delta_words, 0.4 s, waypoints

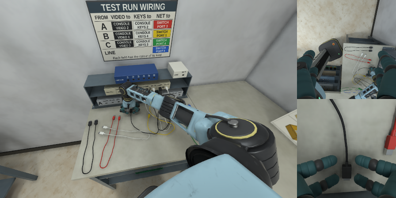R -128 629 488, 1 100 -4, -100 0 -7, 26, tips 19 -21 108, 19 21 108, -19 20 108, -19 -20 108. L -493 73 99, 0 100 0, -22 0 97, 112, tips 19 66 131, 19 -66 131, -19 -66 131, -19 66 131. Base. Head -38 45. Camera 647, 0 71 71, 100 0 0

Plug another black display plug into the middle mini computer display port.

R down 26 tipaway 0 open 1t500500501i500501501m500502501r500498501 L right 0 B500500500
